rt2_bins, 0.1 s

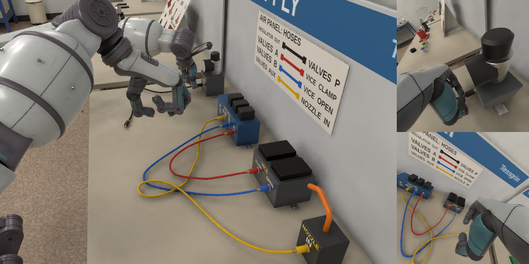R 680 -378 286, 0 0 -100, 95 -31 0, 14, tips 24 34 133, 26 82 135, 8 54 93. L 987 205 29, 15 -19 -97, -9 -98 17, 0, tips 25 -47 131, 28 -68 134, 9 -54 89. Base. Camera 516 -1000 678, 31 77 -56, 92 -38 -1

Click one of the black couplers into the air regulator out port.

0 128 128 128 128 128 128 225 128 128 128 128 128 128 128 128 128 128 128 128 128 128 128 255 127 130 128 127 127 129 128 128 128 128 128 128
